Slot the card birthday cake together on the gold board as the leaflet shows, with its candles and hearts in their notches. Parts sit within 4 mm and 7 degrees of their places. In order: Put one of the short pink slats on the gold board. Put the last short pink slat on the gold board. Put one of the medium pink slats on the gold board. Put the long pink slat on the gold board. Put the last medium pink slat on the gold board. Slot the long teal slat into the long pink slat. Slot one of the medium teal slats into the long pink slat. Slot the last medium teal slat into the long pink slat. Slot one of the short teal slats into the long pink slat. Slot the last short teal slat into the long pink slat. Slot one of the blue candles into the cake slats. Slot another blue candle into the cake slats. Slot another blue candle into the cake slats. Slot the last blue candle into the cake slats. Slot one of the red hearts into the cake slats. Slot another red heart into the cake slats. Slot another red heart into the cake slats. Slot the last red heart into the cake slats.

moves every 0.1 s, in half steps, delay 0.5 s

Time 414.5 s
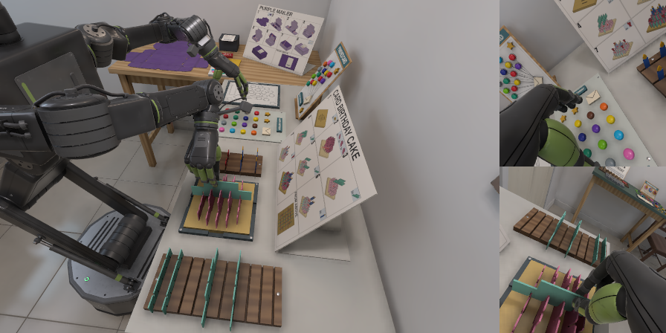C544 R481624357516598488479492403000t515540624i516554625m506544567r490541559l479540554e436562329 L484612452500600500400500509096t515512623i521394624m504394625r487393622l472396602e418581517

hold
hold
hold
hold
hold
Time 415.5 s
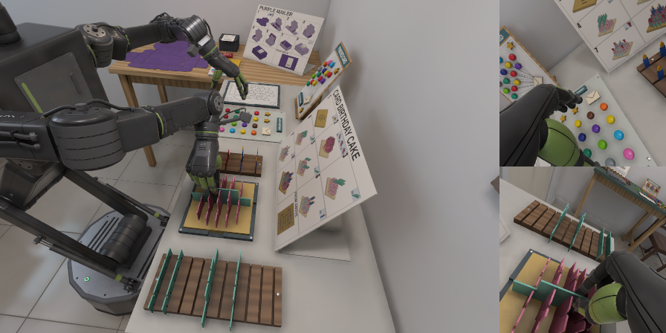C544 R481630357516598488479492403000t515540624i516554625m506544567r490541559l479540554e437568329 L484612452500600500400500509096t515512623i521394624m504394625r487393622l472396602e418581517

hold
hold
hold
hold
hold
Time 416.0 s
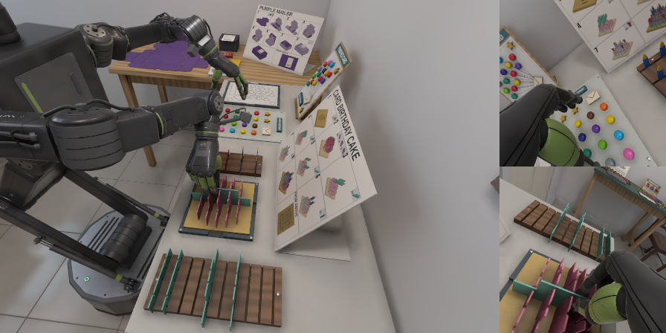C544 R481630357516598488479492403000t515540624i516554625m506544567r490541559l479540554e437568329 L484612452500600500400500509096t515512623i521394624m504394625r487393622l472396602e418581517

hold
hold
hold
hold
hold
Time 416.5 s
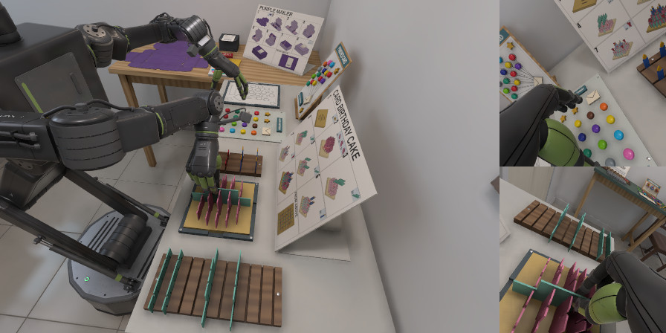C544 R481630357516598488479492403000t515540624i516554625m506544567r490541559l479540554e437568329 L484612452500600500400500509096t515512623i521394624m504394625r487393622l472396602e418581517

hold
hold
hold
hold
hold
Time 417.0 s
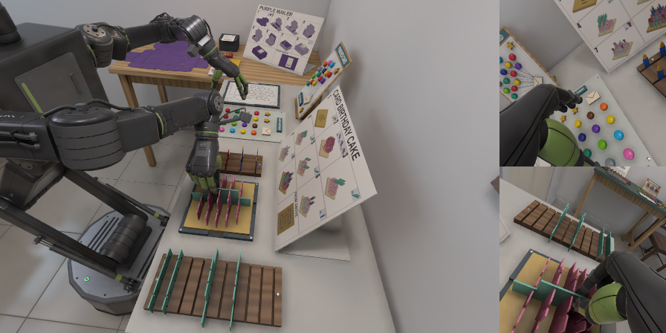C544 R481630357516598488479492403000t515540624i516554625m506544567r490541559l479540554e437568329 L484612452500600500400500509096t515512623i521394624m504394625r487393622l472396602e418581517

hold
hold
Rt500502499i500497499
Rt501500500i500499500
Rt500498500i500502500
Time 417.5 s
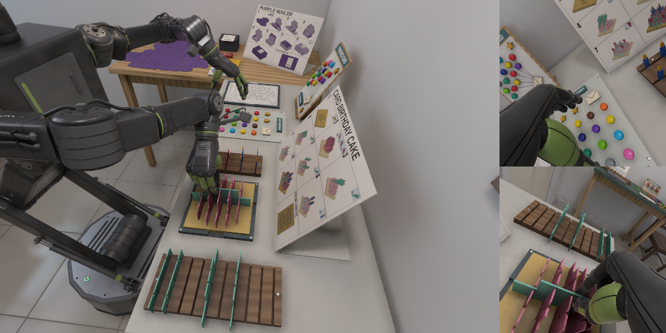C544 R481630357516598488479492403000t515540624i516554625m506544567r490541559l479540554e437568329 L484612452500600500400500509096t515512623i521394624m504394625r487393622l472396602e418581517

Rt500496500i499504500
Ri500504500
Rr500500501
Rt500498500i500502500m500500502r500500502l500500502
Rl500500503
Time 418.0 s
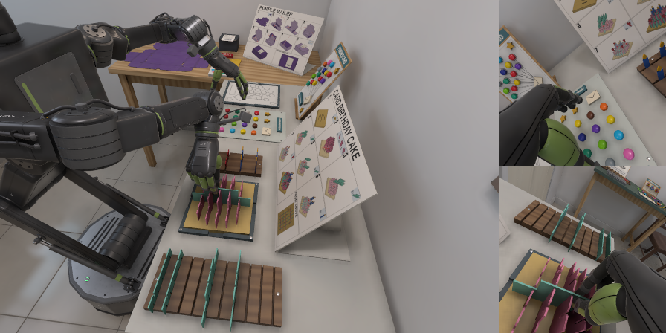C544 R481630357516598488479492403000t515540624i516554626m506544567r490541559l479540554e437568329 L484612452500600500400500509096t515512623i521394624m504394625r487393622l472396602e418581517

Ri499501500m500500502r500500502
Rm500500502r500500502
Rm500500502r500500502l500500502
Rm500500502r500500502
Rm500500502r500500502
R498488499m500500502r500500502
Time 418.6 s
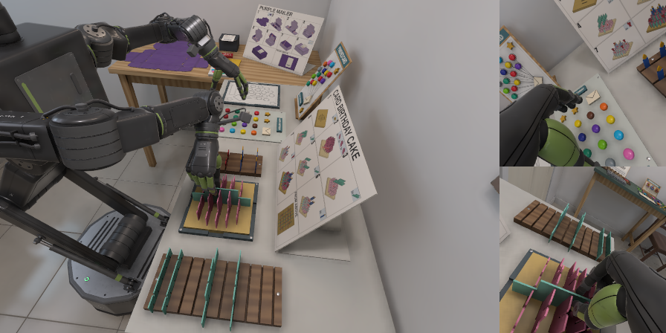C544 R481631357516598488479492403001t515535624i516558625m506544568r490541561l478540556e437568329 L484612452500600500400500509096t515512623i521394624m504394625r487393622l472396602e418581517

R498472499m500500502l501499501
R500462490500494500500m500500502e496468495
R503464475500482500500r500499501
R507476460500472500500
R510490453500466500500
R512498449500464500500
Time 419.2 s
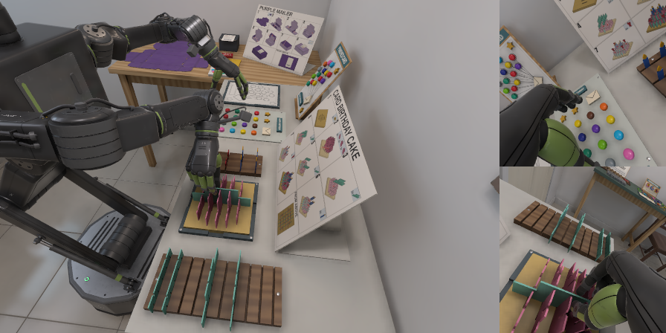C544 R481629357516598488479492403001t515535624i516559626m507544572r490541565l478540559e437568329 L484612452500600500400500509096t515512623i521394624m504394625r487393622l472396602e418581517

R512500449500462500500
R512498449500462500500
R511500448499462502500
R512500447499462502500
R512500447500462500500
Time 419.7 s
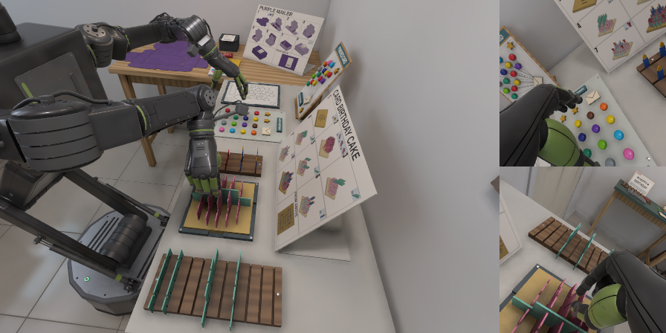C544 R483623348518598492501492400001t515535624i516559626m507544574r490540566l479539559e434560320 L484612452500600500400500509096t515512623i521394624m504394625r487393622l472396602e418581517

R512500447500462500500
R512500447500462500500
R512500447500462500500
R512500447500462500500
R512500447500464500500
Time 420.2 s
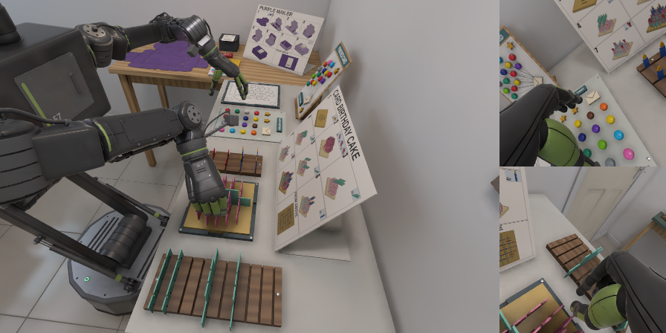C544 R487624336518598497533492406001t515535624i516559626m507544574r490540566l479539559e427557303 L484612452500600500400500509096t515512623i521394624m504394625r487393622l472396602e418581517

R512500447500464500500
R512500447500462500500
R511500448500462500500
R512500447500464500500
R511502448500464500500
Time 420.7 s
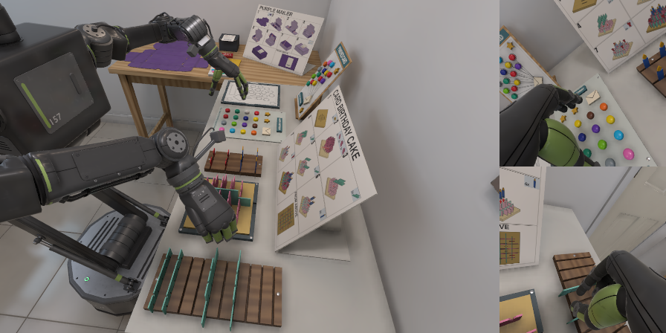C544 R491625321516599505568493427001t515535624i516559626m507544574r490540566l479539559e415557287 L484612452500600500400500509096t515512623i521394624m504394625r487393622l472396602e417581517

R509504450499464502500
R510504453499464502500
R508506462500470500500
R506514472498480499500
R502516487498490499500
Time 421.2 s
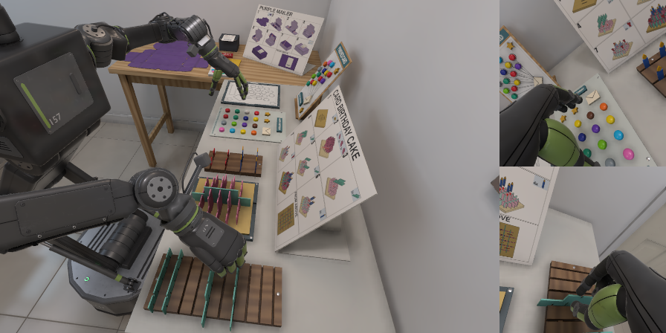C544 R494625307512599510589494455001t515535624i516559626m507544574r490540566l479539559e404559276 L484612452500600500400500509096t515512623i521394624m504394625r487393622l472396602e417581517

hold
hold
hold
hold
R496508495
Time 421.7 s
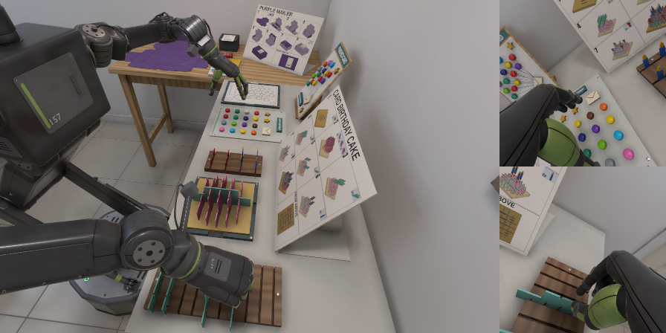C544 R497628297509599512598494479001t515535624i516559626m507544574r490540566l479539559e399563272 L484612452500600500400500509096t515512623i521394624m504394625r487393622l472396602e417581517

R495520494501502498500
R496524495e502502501
R497520498e503500502
Re502502501
R497502500
hold
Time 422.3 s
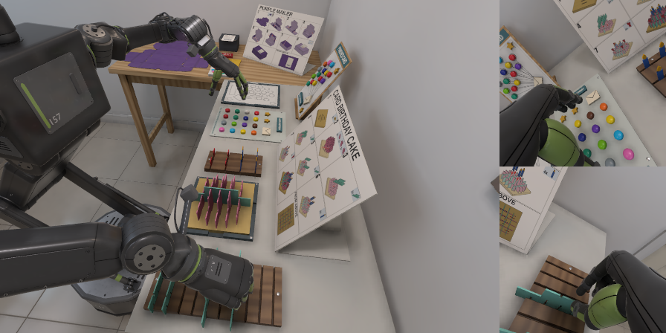C544 R497630297509599512598494480001t515535624i516559626m507544574r490540566l479539559e399564272 L484612452500600500400500509096t515512623i521394624m504394625r487393622l472396602e417581517

Rt500504500i501495500
hold
Rt500504500i501494500
Rt500504500i501495499
Rt500504500
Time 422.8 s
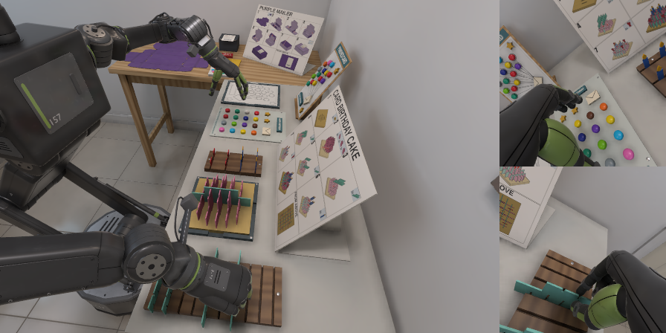C544 R497634296509599513598494479001t515535624i516559626m507544574r490540566l479539559e399565272 L484612452500600500400500509096t515512623i521394624m504394625r487393622l472396602e417581517

Rt500502499i500496499
Rt501505498i501494498m500500498r500500498l500500498
Rm500500497r500500497
Rt501506498i501493498m500500497r500500497l501500497
R498496499m500500497r500500497
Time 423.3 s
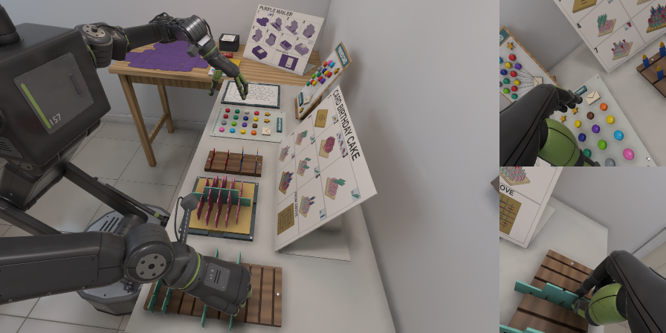C544 R496634296509599513598494479000t515539625i517553626m507544574r490540566l479539559e399565272 L484612452500600500400500509096t515512623i521394624m504394625r487393622l472396602e417581517

R498484499m500500497r500500497l501501498
R497466500m500500497l500501498
R495446506500504500500
R497436515500510500500m500500498r500501498l500501498
R492438531500520500500
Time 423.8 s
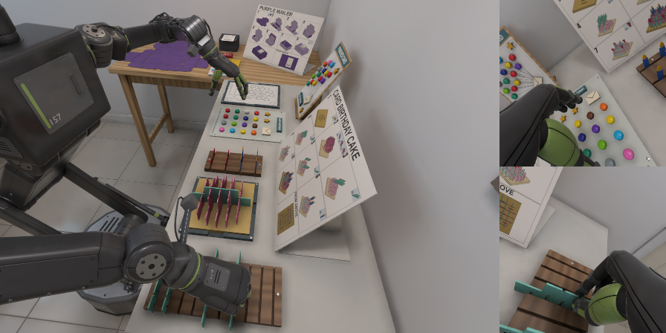C544 R496634296509599513598494479000t515539624i517552626m507544571r490540563l479539557e399565272 L484612452500600500400500509096t515512623i521394624m504394625r487393622l472396602e417581517

R487446548503530500500
R486462557501536498500
R486478557501536498500
R487486555501536498500 L498498499
R487490555503536500500
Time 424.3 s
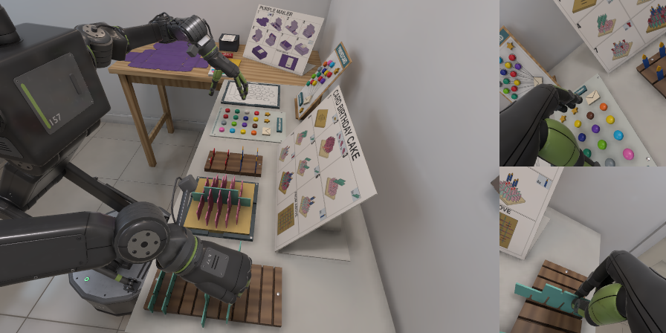C544 R496623298510599512596494473000t515539624i517552626m507544567r490540560l479541554e398560272 L484612452500600500400500509096t515512623i521394624m504394625r487393622l472396602e417581517

R486490557503536500500e542476544
R484490555501536498500
R484490555500536500500
R484492555502536501500
R486492557503536500500
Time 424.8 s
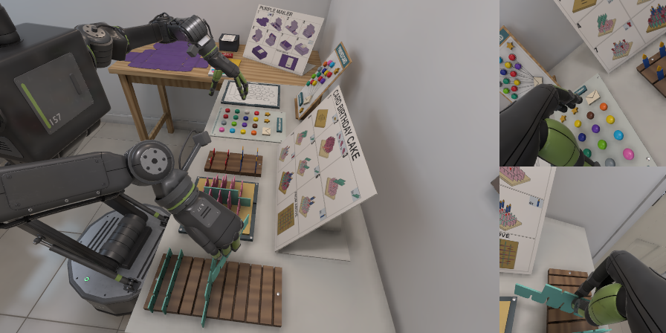C544 R493615313515598509582493443000t515539624i517552626m507544566r490541559l479541553e403554278 L484612452500600500400500509096t515512623i521394624m504394625r487393622l472396602e418581517

R485490554501536498500
R485490554501536498500
R485490554503536500500
R485492554502536501500
R485492554502536501500
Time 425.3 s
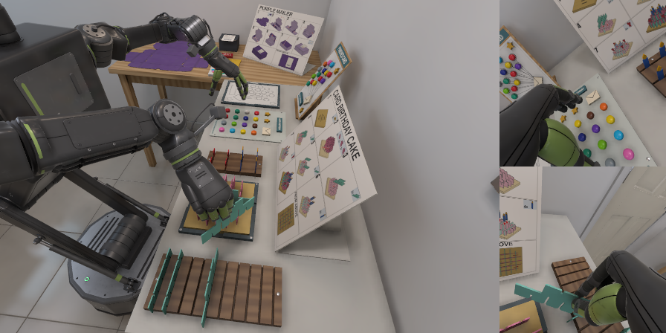C544 R490613327518598504560493421000t515539624i517552626m507544566r490541559l479541553e415549291 L484612452500600500400500509096t515512623i521394624m504394625r487393622l472396602e418581517

R485492554500536500500
R485490554501536498500
R484490553501536498500e519494576
R484490553501536498500e516498573
R485492551500534500500e517518565
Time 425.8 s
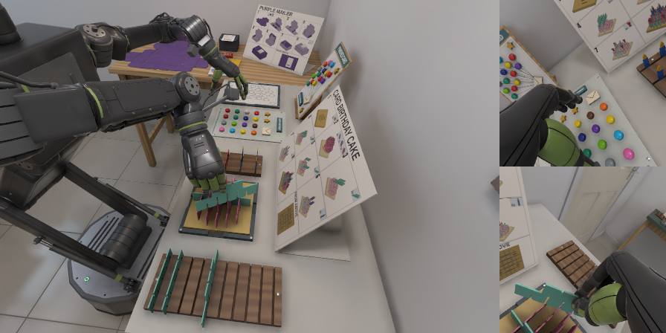C544 R486611343520598498526493404000t515539624i517552626m507544566r490541559l479541553e426547308 L484612452500600500400500509096t515512623i521394624m504394625r487393622l472396602e418581517

R487498545502530501500e518536550
R490512527503522500500e515540531
R495522511501510498500e509532514
R496516502500504500500
hold
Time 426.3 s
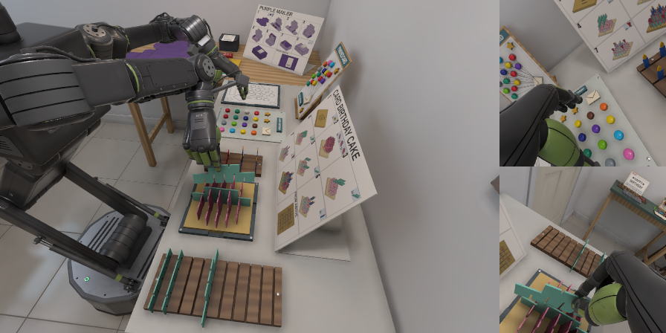C544 R483608358520598491492493401000t515539624i517552626m507544566r490541559l479541553e432547327 L484612452500600500400500509096t515512623i521394624m504394625r487393622l472396602e418581517

hold
R498498499
hold
R500498497496498499500
R498500496494498498500
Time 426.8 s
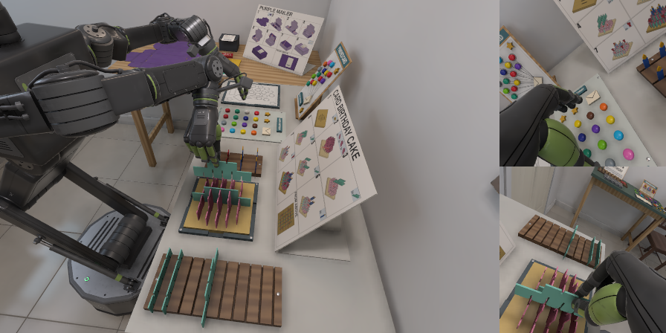C544 R482612364518598489478493403000t515539624i517552626m507544566r490541559l479541553e435555334 L484612452500600500400500509096t515512623i521394624m504394625r487393622l472396602e418581517

R498508496
R498516499
R498518499
R497518498
R497524498e506526499
R497528498e507532500
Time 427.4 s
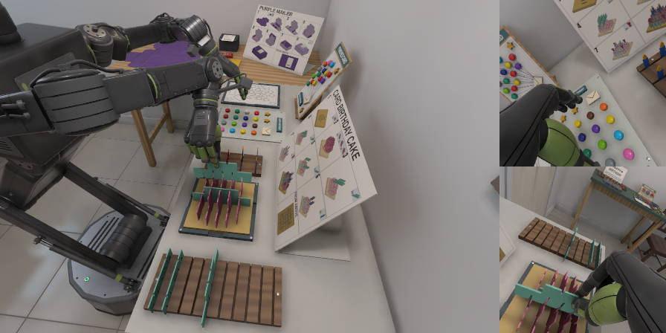C544 R482612363519597487479491403000t515539624i517552626m507544566r490541559l479541553e435555335 L484612452500600500400500509096t515512623i521394624m504394625r487393622l472396602e418581517

R497530498e506530502
R497530500e505530504
R497530500500500500500e504526505
R497528498e503526502
R497522498e503524502
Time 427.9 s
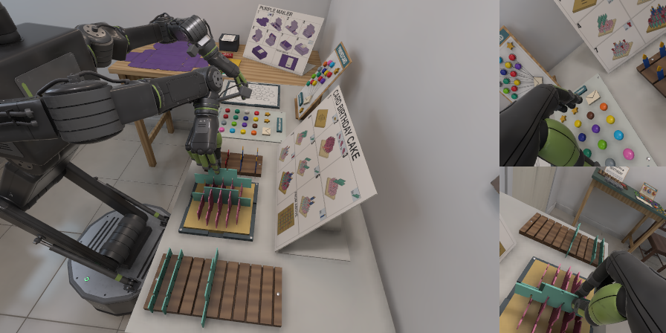C544 R482618363519597487479491403000t515539624i517552626m507544566r490541559l479541553e436560335 L484612452500600500400500509096t515512623i521394624m504394625r487393622l472396602e418581517

R498516499e502518504
R498514499e502516507
R497510498
R496506499
hold
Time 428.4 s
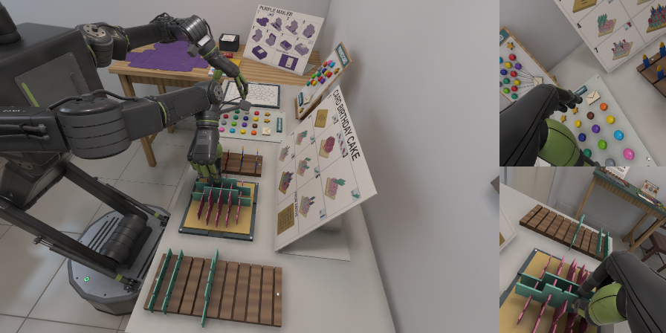C544 R482627363519597487479491403000t515539624i517552626m507544566r490541559l479541553e437567335 L484612452500600500400500509096t515512623i521394624m504394625r487393622l472396602e418581517

hold
hold
hold
hold
hold
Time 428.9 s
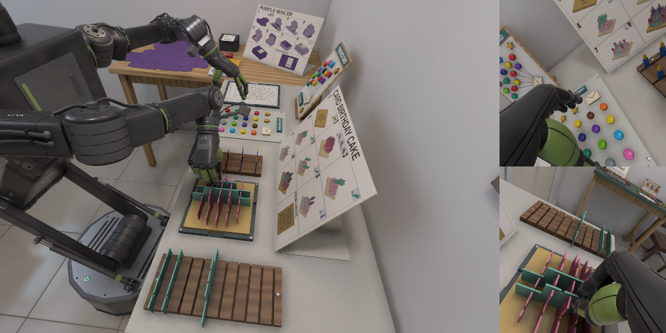C544 R482630363519597487479491403000t515539624i517552626m507544566r490541559l479541553e437571335 L484612452500600500400500509096t515512623i521394624m504394625r487393622l472396602e418581517

R497500498
hold
hold
hold
hold
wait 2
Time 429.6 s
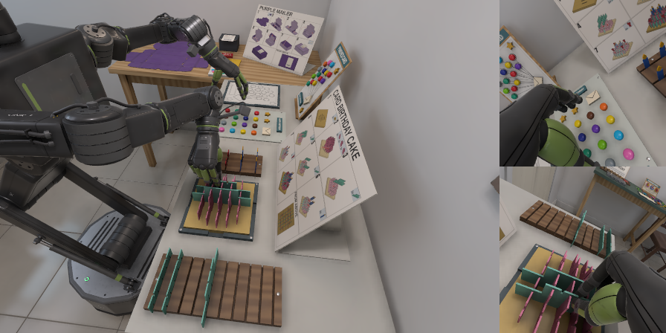C544 R482630363519597487479491403000t515539624i517552626m507544566r490541559l479541553e437571335 L484612452500600500400500509096t515512623i521394624m504394625r487393622l472396602e418581517

hold
Rt500506498i501495498r500501500
Rt500503499i500498499
Rt500499500i500501500r500499500
Rt500497500i500502500r500499500
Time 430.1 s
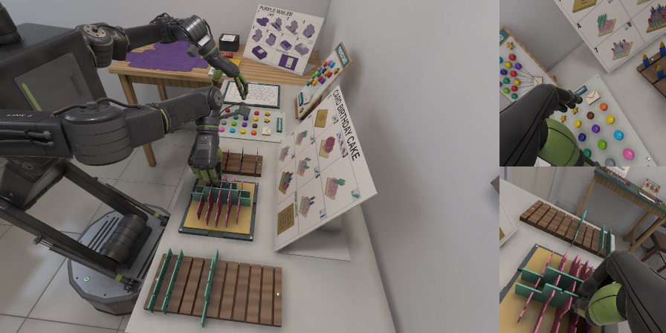C544 R482631363519597487479491403000t515539624i517552626m507544566r490541559l479541553e437571335 L484612452500600500400500509096t515512623i521394624m504394625r487393622l472396602e418581517

Rt500495500i499504500
Rt500494500i499508500m500500503r500500502l500500502
Rt500497500i499506500m500500505r500500504l500498503
Rt500501500m500500505r500500504l500498503
Rt500502500m500499503r500500504l500499504
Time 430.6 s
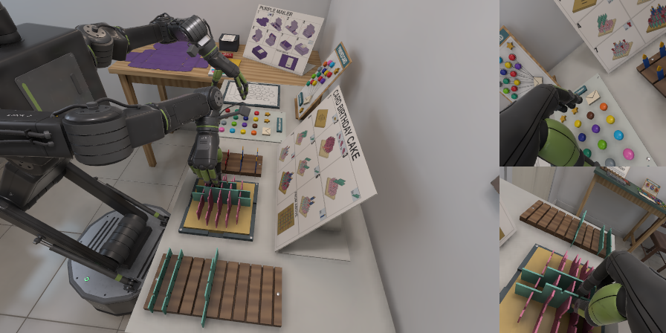C544 R482631363519597487479491403000t515538624i516553626m507544566r490541559l479541553e437571335 L484612452500600500400500509096t515512623i521394624m504394625r487393622l472396602e418581517

Rt500501500m500500502l501499502
Ri500499500m500500502r500500502l501500502
hold
Rl500500501
Rl500500501
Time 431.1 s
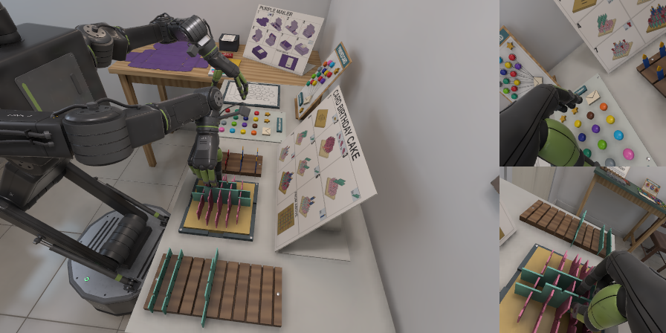C544 R482631363519597487479491403003t515533624i516560626m507544571r490540563l478539556e437571334 L484612452500600500400500509096t515512623i521394624m504394625r487393622l472396602e418581517

hold
R498484499
R498466499
R498460486500492500500
R497466470500480500500e494456468
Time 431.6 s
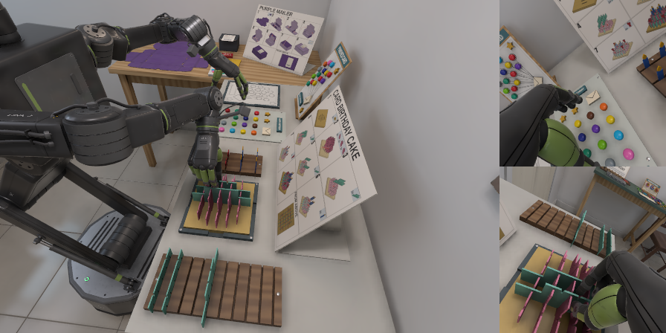C544 R482631363519597487479491403002t515534624i516559626m507543574r490540565l479539559e437571335 L484612452500600500400500509096t515512623i521394624m504394625r487393622l472396602e418581517

R499478454500472500500e489458450
R500492446499466502500e485470437
R500500443499464502500
R500500443500462500500
R499500444500462500500
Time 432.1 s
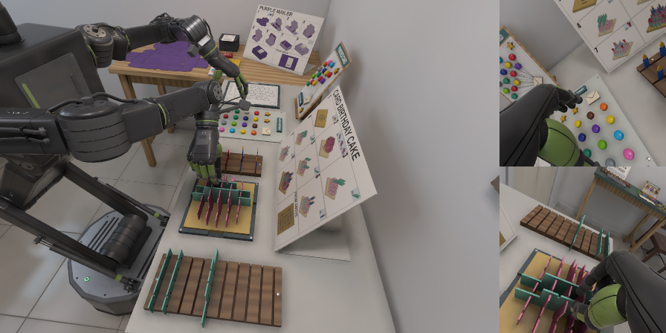C544 R482625362519597487482490402002t515534624i516559626m507543574r490540566l479539560e437567333 L484612452500600500400500509096t515512623i521394624m504394625r487393622l472396602e418581517

R499500444499462502500
R500500443499464502500
R500498443499464502500
R500500443499464502500
R501500441500462500500
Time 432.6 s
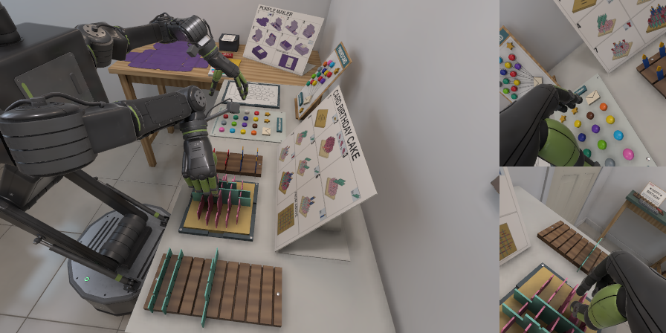C544 R482623350521598492510490401002t515534624i516559626m507543574r490540566l479539560e432559315 L484612452500600500400500509096t515512623i521394624m504394625r487393622l472396602e418581517

R500500443500462500500
R498500442499464502500
R499500440499464502500
R501500441499462502500
R500500443499462502500
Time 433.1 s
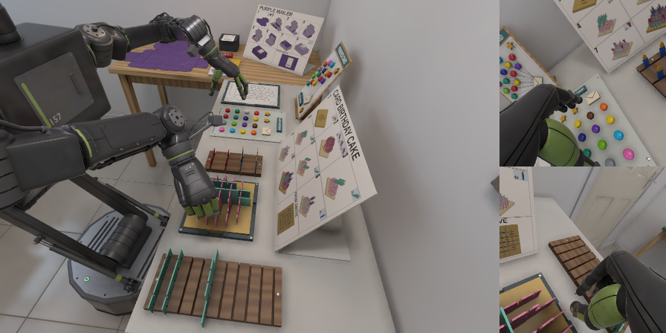C544 R482624334520598500547490412002t515534624i516559626m507543574r490540566l479539560e422556296 L484612452500600500400500509096t515512623i521394624m504394625r487393622l472396602e418581517

R498500442499462502500
R499500440499464502500
R500500443500464503500
R500502446500464503500
R499504447499464502500
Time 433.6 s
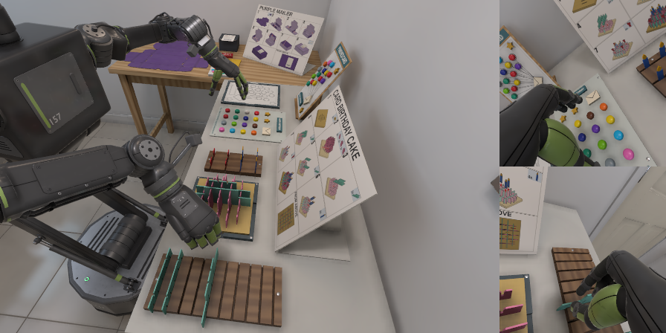C544 R482625319516598506575491435002t515534624i516559626m507543574r490540566l479539560e406557278 L484612452500600500400500509096t515512623i521394624m504394625r487393622l472396602e417581517

R498508459500472500500
R499516474500484500500
R498516489498492499500
hold
R497500500500500500500
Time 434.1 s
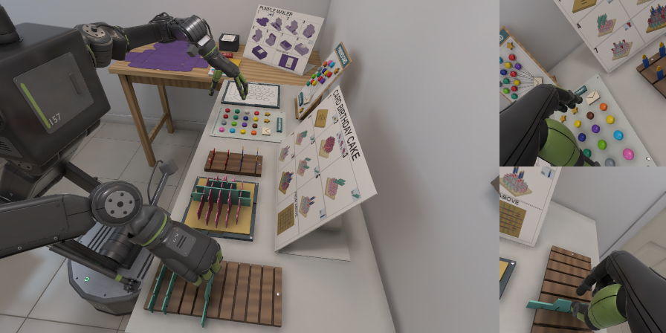C544 R482626304511599512593494465002t515534624i516559626m507543574r490540566l479539560e391559269 L484612452500600500400500509096t515512623i521394624m504394625r487393622l472396602e418581517

hold
hold
R499506502
R500518503499500502500e509496504
R499522502
